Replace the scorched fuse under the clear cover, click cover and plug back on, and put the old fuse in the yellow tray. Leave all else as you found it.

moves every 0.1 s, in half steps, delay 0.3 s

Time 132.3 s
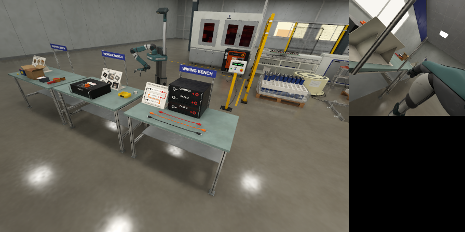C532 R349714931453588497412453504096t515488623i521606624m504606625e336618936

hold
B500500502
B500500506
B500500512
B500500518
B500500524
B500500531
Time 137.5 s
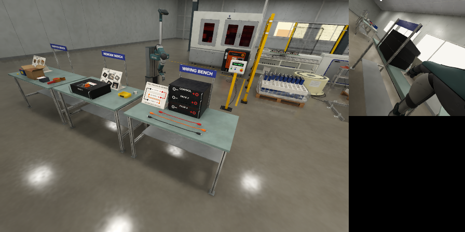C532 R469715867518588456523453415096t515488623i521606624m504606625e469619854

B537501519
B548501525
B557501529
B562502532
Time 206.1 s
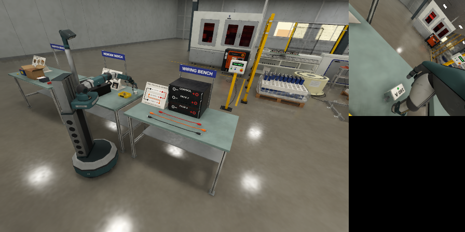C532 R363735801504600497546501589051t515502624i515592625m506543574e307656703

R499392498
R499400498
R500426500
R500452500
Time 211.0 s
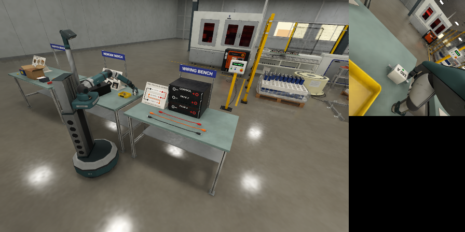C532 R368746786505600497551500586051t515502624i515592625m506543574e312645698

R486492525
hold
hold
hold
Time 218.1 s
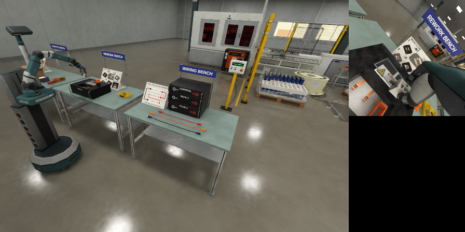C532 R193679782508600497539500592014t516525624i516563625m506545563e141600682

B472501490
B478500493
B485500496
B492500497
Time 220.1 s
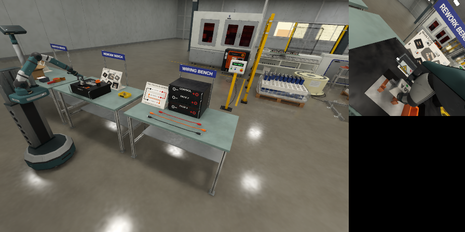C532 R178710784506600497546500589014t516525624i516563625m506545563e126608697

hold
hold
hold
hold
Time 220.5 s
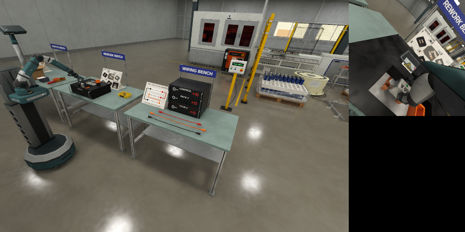C532 R178716784506600497546500589014t516525624i516563625m506545563e127610699

hold
R502502499
R502506499
R502510499
R502510499
R500510500
R499510498
R499512498
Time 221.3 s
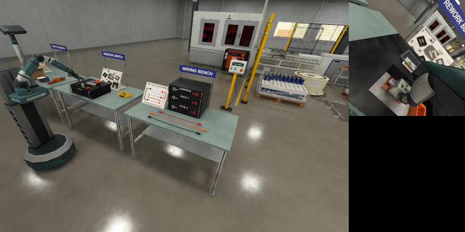C532 R178717784506600497546500589014t516525624i516563625m506545563e127611699

R499512498
R500510500
R500510500
R500510500
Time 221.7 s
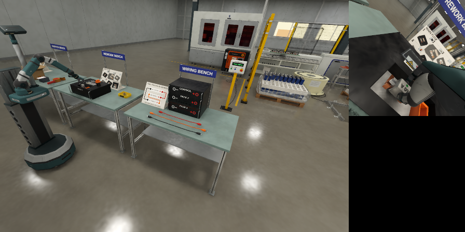C532 R178720784506600497546500589014t516525624i516563625m506545563e128612700

R500510500
R499510498
R499510498
R499512498
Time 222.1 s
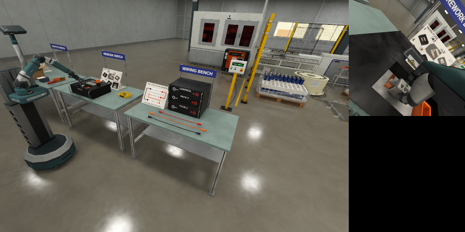C532 R178722784506600497546500589014t516525624i516563625m506545563e129613701

R500510500
hold
hold
R499512498t502518495i502482494
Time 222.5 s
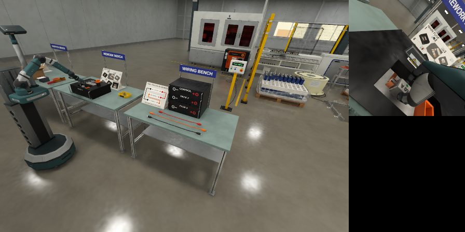C532 R178725784506600497546500589014t516526624i516563625m506545563e129614702

R499520498t503528491i504473489
R499524498t504533487i506468485
R499526498
R499518498t503533487
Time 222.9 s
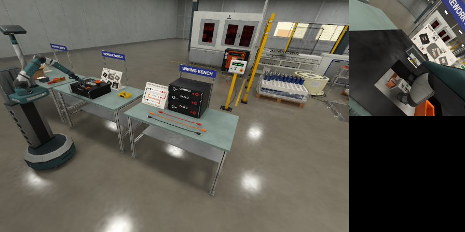C532 R178725784507600498546499589013t515526624i515563625m506545563e129615702

R499508498
R499500498
R499492498
hold
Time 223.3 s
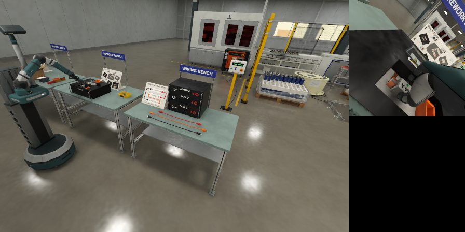C532 R178725784507600498546499589013t515526624i516562625m506545563e129615702

hold
R499496498t502525492i504475490
Rt500509498i501491497
R499480498t500499500i499501500
R502456501t500497500i499503500
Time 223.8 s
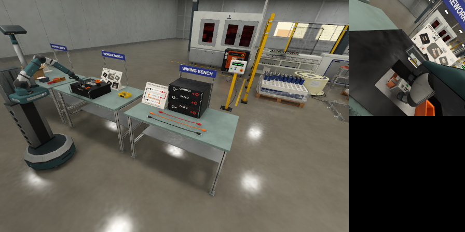C532 R178725784506600497546500589013t515527624i516563625m506545563e129615702

R511422509t500495500i500504500
R523408520500502500500t500485500i500517500m500498503
R546424543t500476500i500527500m500499503
R566448562498504501500i500523500m500498508
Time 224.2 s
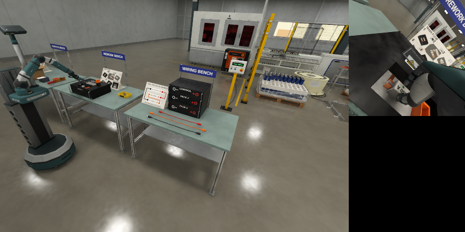C532 R179719785506600497546499589017t515524624i515565625m506545563e128613701

R578474573500504500500m500499507
R580488574500504500500m500500506
R575496570502504499500m500501504
R563500559502504499500i500501500
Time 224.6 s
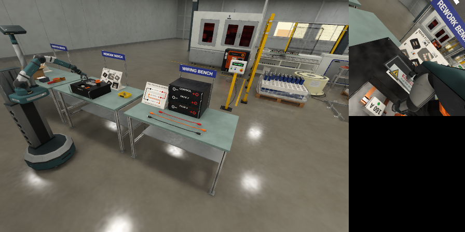C532 R189705795506600496548500588051t515502624i515592626m506543569e130614701

R542510538
R522516518
R508512506
hold
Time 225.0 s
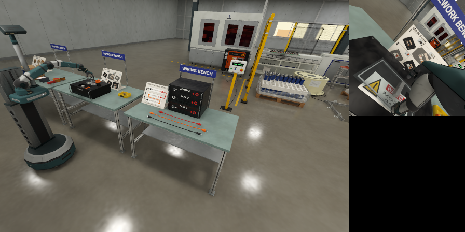C532 R203704808505600496550501587055t515499624i515594626m506544574e139634711

hold
hold
hold
R502522501501504502500t500514501i500489500
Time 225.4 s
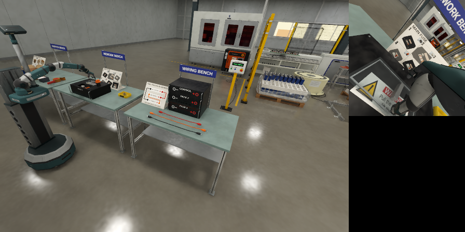C532 R205706810506600497550500587055t515499624i515594626m506544574e140640713

R502544501503506503500
R502542501t500512500i500490500
R500524500t500509500i500490500
R499508498t500509500i500489500
Rt500499500i500500499
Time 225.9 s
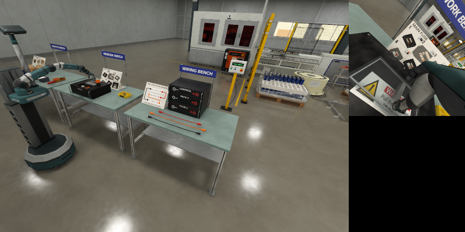C532 R205710810504600497552500585041t515509625i515586626m506544574e141642713

Rt500502499i500498499m500500498
R500498500t501508499i501493499m500500497
R499484498t501511498i501490499m500500497
R496468495t500515498i501487498m500500497
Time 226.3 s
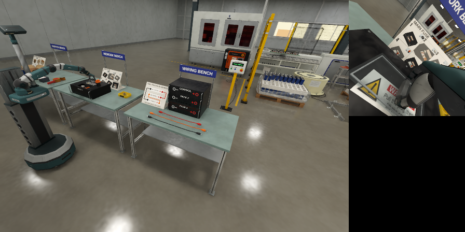C532 R205713810504600498552500585031t515515625i515578626m506544574e141643714

R487462477499498498500t500515498i501485498m500500497
R477466457498496499500m500500497
R466478435497496497500m500500497
R457490419497494497500m500500497
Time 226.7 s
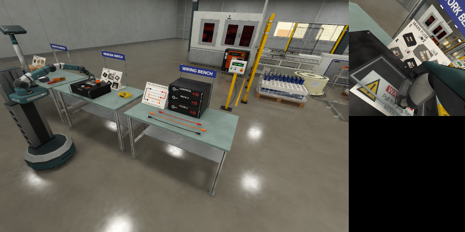C532 R205711810504600498552500585029t516517624i516577625m506544571e141641713

R451498412496494495500
R451500412496494495500m500500497
R458500423497494497500
R467502437495496497500
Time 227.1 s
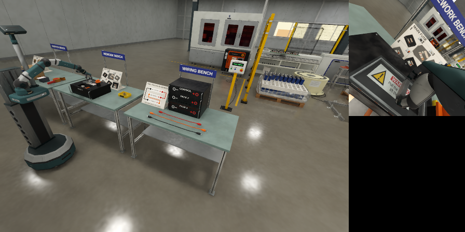C532 R199706797507600497550499587029t515517624i515576625m506544567e136622705

R478510461m500501498
R489516483
R496514495
hold
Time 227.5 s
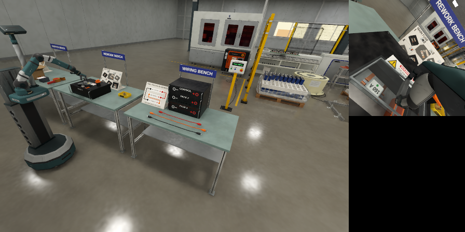C532 R190706781511599496546499589029t515517624i515576625m506544564e129609695

hold
hold
R500498500
hold
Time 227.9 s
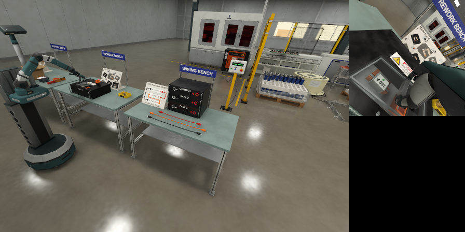C532 R189709779511599495546500589029t515517624i515576625m506545563e129608694

hold
R500502500
R499506498
R498510499502502499500
R498510499
R498512499
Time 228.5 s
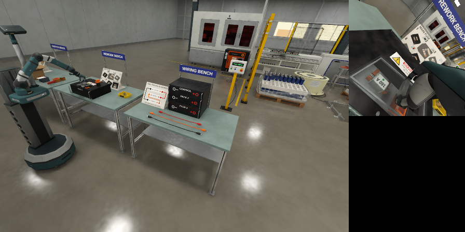C532 R189709779511599494546500589029t515517624i515576625m506545563e129608695

R500512500
R500512500
R500510500500500500500
R499510498t502515497
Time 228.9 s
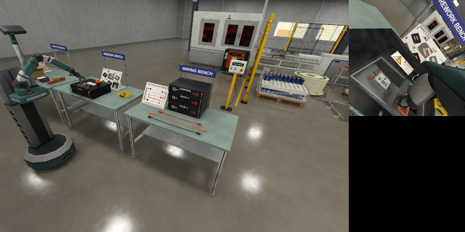C532 R189712778511599495547499588029t515517624i515576625m506545563e130609695

R499510498
R499510498
R500508500
hold
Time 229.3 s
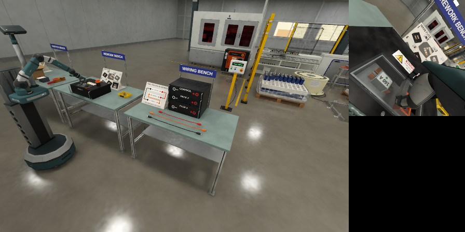C532 R189714778511599495547499588029t515517624i515576625m506545563e130610696

hold
R500512500t502518497i502482496
R500520500t503528494i503473493m500500501
R499526498t503530493i503471492
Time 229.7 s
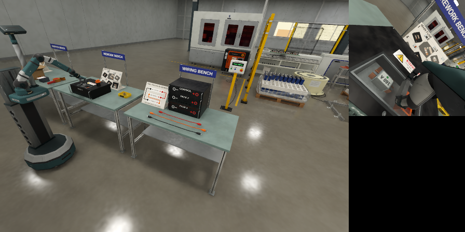C532 R189715778511599496547499588029t515517624i515576625m506545563e131611696

R499528498t503531492
R499518498
R499510498m500500499
R501500498
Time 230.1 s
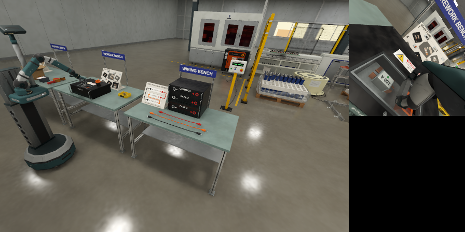C532 R189716779511599496547498588028t514517624i514575625m506545563e131611697

R501494498
R501492498
hold
hold
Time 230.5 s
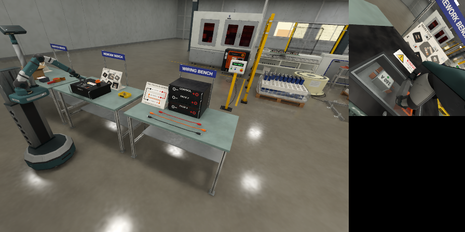C532 R188715779511599495547499588028t514517624i514576625m506545563e131611697

R499498498t501516497i502485497
R500500500t500500499i500499500
Rt500498500i500502500
R501498498t500496500i500504500
R503482497t500491500i500510500m500499503
R508466500t501483500i501519500m500499507
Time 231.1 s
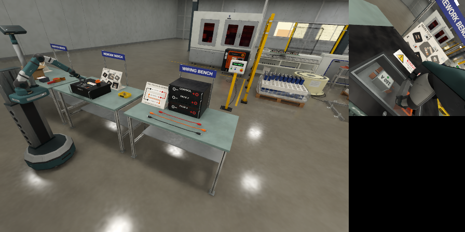C532 R188715779511599495547499588030t514516624i514576625m506545562e131611696

R526458503500504500500t501486500i501514500m500498507
R549456504500506500500t501493500i501506500m500499507
R575456507498508501500m500500505
R592456508498510501500
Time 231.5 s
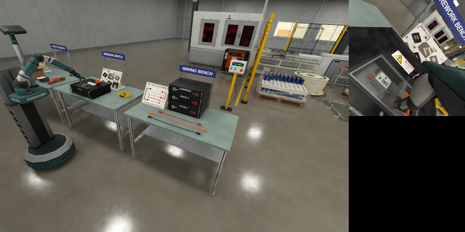C532 R189712779511599495547499588045t514506624i514588626m506544566e130609695

R599458510500510500500m500501502
R603456509499510498500
R603456509499510498500
R600456508499508498500
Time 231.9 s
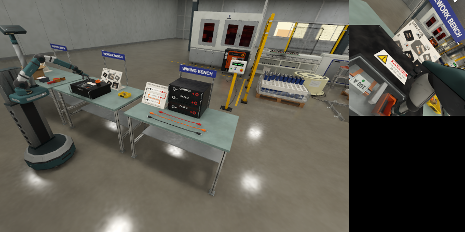C532 R203703780510599494552500586055t515499624i515594625m506543573e135613695

R592460508501508498500
R579468508501506498500
R552486506501504498500
R527504500
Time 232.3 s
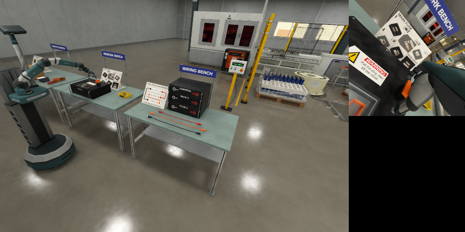C532 R224694783510599492557501582055t515499624i515594626m506544574e145624699

R512506499
hold
R502500499500500500500
hold
